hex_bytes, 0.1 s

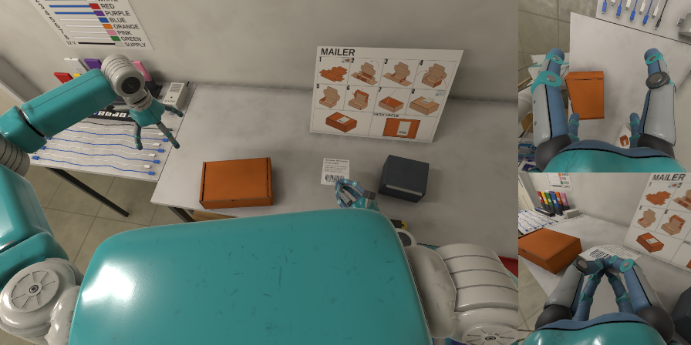R 136 735 346, -46 18 87, 68 70 22, 0, tips 0 -5 122, 6 0 122, 0 6 123, -6 0 122. L -359 610 489, -7 99 8, -71 -11 70, 126, tips 0 73 123, 73 0 123, 0 -73 123, -73 0 123. Base. Camera 1653, -11 87 48, 99 13 0

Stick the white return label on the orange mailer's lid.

77D7488AB81F7D17F2FF2800800800800800800800800800800800800800800800800800800000800800800800800800800800800800800800800800800
